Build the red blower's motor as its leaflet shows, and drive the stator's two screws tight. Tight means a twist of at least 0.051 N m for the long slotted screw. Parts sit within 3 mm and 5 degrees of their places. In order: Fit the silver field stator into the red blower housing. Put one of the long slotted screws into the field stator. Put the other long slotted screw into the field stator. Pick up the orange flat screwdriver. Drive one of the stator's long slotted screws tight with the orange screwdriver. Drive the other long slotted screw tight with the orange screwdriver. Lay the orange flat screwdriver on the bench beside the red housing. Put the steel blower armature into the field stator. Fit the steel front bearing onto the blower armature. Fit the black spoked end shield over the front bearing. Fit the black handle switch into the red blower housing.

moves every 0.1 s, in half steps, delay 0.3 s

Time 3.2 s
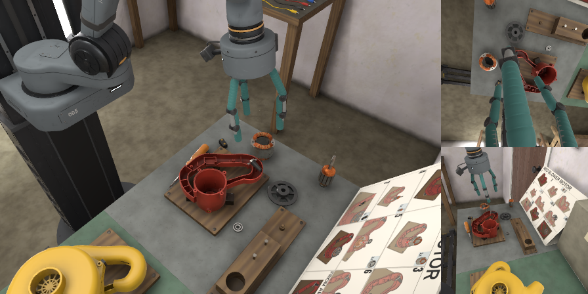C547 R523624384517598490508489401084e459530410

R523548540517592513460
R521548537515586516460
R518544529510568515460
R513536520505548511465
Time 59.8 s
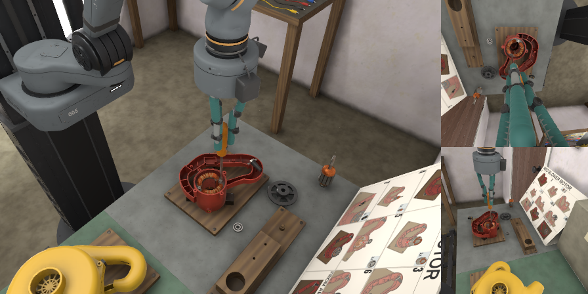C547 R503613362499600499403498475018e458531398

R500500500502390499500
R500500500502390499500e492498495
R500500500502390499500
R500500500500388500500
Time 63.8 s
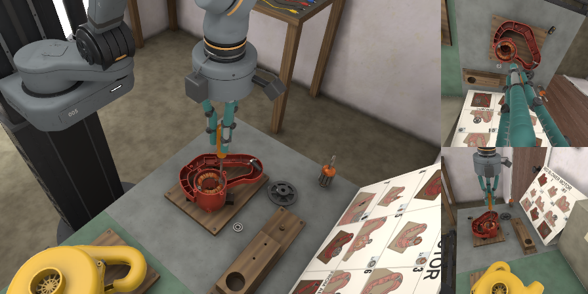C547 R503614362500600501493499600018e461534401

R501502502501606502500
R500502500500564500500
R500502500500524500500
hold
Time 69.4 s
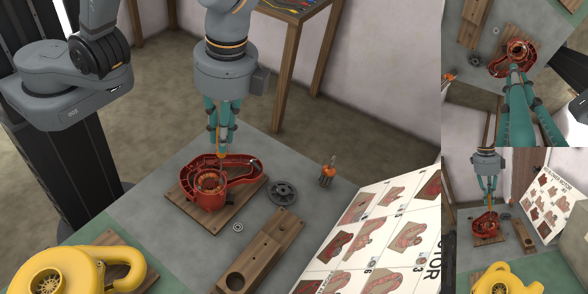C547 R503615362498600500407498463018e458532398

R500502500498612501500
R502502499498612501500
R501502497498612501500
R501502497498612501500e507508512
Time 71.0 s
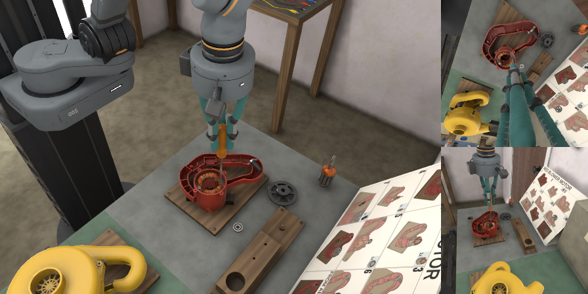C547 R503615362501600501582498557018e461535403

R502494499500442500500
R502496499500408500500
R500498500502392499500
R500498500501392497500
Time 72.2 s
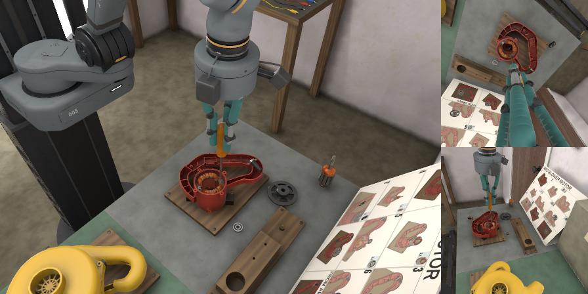C547 R503614362498600501430498571018e460533399

R499500498500390500500
R499500498502390499500
R500500500502390499500
R500500500502390499500
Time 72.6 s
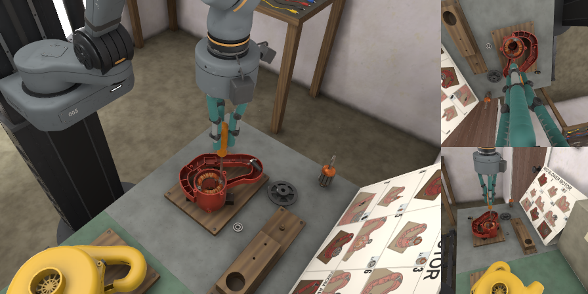C547 R503614362498600499400498496018e459532399

R500500500502390499500
R500500500502388499500
R498500501502390499500
R500500500501390497500
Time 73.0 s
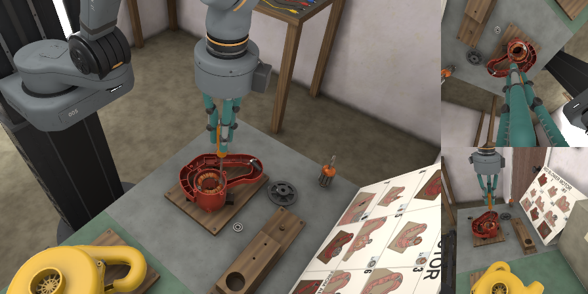C547 R503614362499600499435498424018e457531397

R500500500501390497500
R499498498500390500500
R499500498500390500500
R500500500502390499500
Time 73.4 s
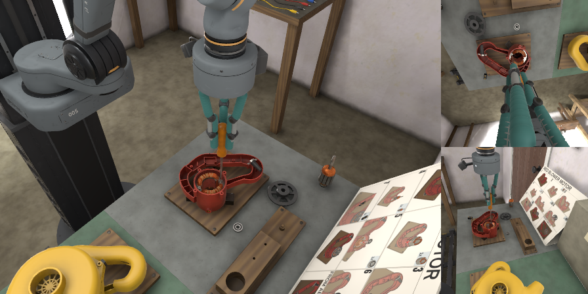C547 R503614362501600499513499401018e454530394

R498500501502390499500
R500500500502390499500e496500490
R500500500502390499500
R501500502500396500500
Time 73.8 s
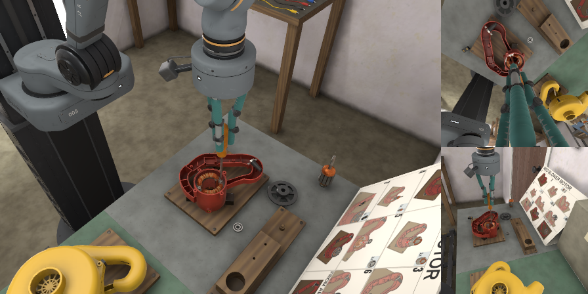C547 R503614362502600500582499442018e452530391

R500504500499434498500
R499506498499484498500
R500504500500542500500
R500502500500584500500
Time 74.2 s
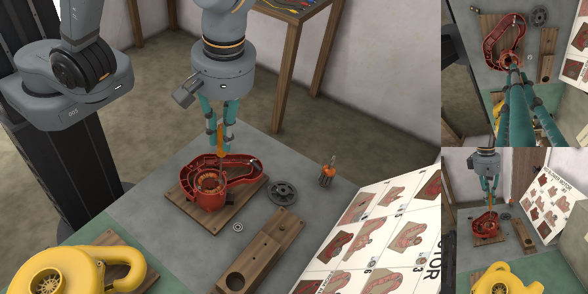C547 R503614362501600501599499515018e451530389

R501502502498602501500
R500502500498608501500
R502502499501608502500
R502502499500608500500
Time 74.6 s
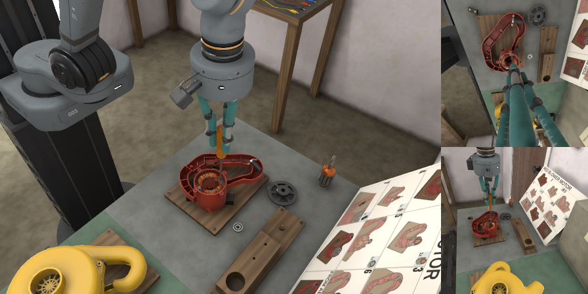C547 R503615362502600500597498477018e452530391

R502502499500608500500
R500502500498608501500
R500502500498608501500
R500502500500606500500
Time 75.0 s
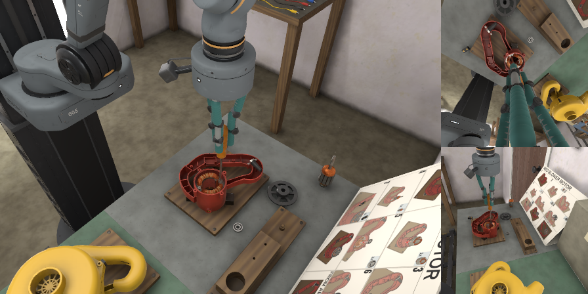C547 R503615362501600499551499414018e454530394

R502502499500606500500
R502502499500608500500
R502502499498608501500
R502502499498608501500e512506516
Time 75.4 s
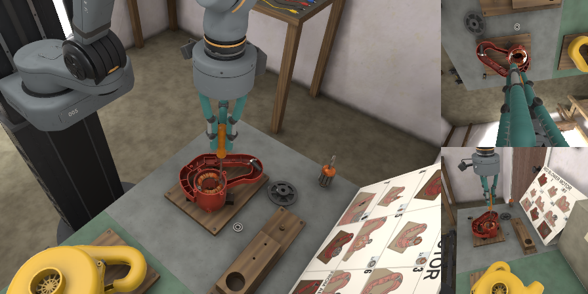C547 R503615362500600499474499404018e456530396

R501502497498610501500
R501502497497606499500
R500502500497570499500
R502502499497528499500
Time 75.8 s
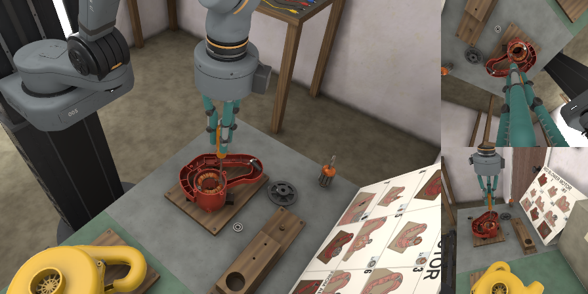C547 R503615362498600500412499453018e459532398

R503502501498508501500
R503502501500504500500
R502502499499510498500
R500502500499516498500
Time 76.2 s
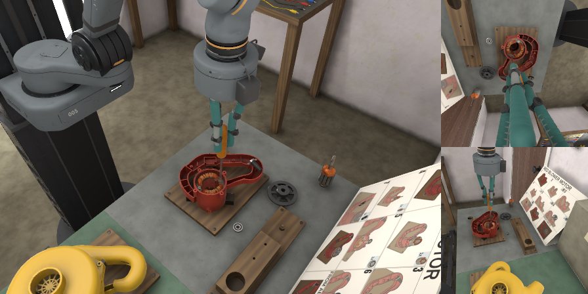C547 R503615362498600500400498494018e459532399

R501502497500514500500
R501502497500508500500
R500502496500506500500
R500502496497508499500
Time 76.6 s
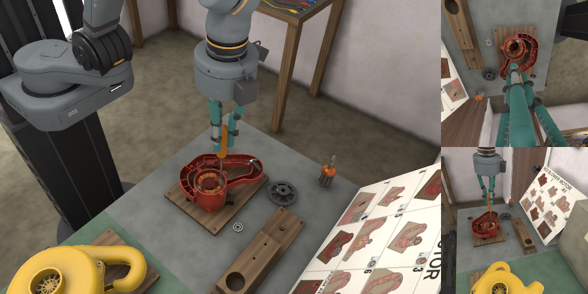C547 R503615362499600500400499503018e459532399

R501502497498526501500
R502502499498544501500
R502502499498532501500
R500502500497512499500
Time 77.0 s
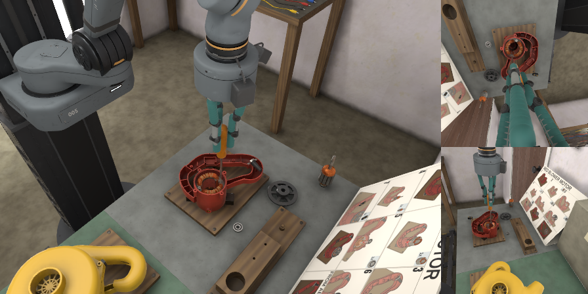C547 R503615362499600501401499511018e459532399

hold
hold
R501502497500524500500
R501502497500554500500
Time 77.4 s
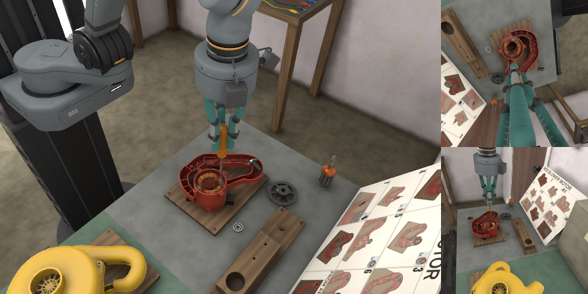C547 R503615362499600500405499530018e459532399

R501502497498584501500
R501502497499596503500
R500502500498568501500
R501502502500528500500
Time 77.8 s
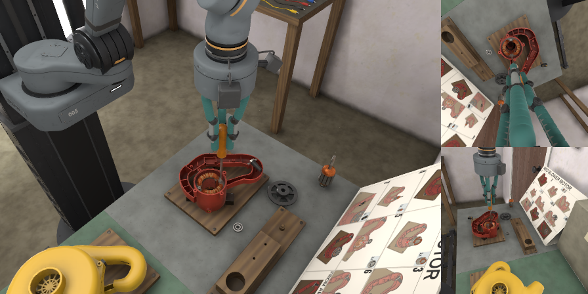C547 R503615362499600501416499554018e460533399

R502502503500508500500
R502502503501506502500
R501502502500512500500
R500502500500518500500
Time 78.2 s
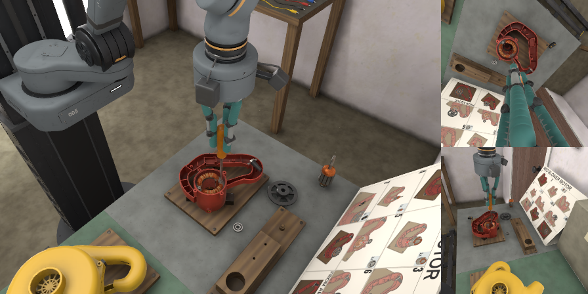C547 R503615362500600501444499583018e460533400

R499502498502514499500
R499502498500508500500
R499502498500506500500
R499502498500508500500
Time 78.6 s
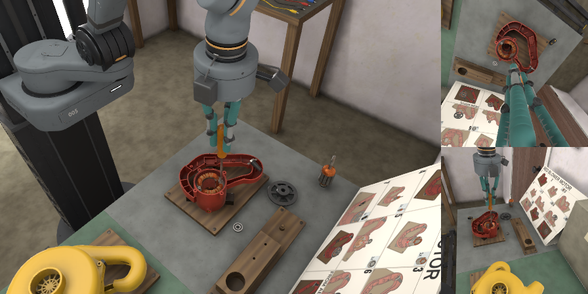C547 R503615362500600501453499588018e460533400

R499502498501528502500
R500502500499544503500
R501502502498532501500
R501502502500512500500
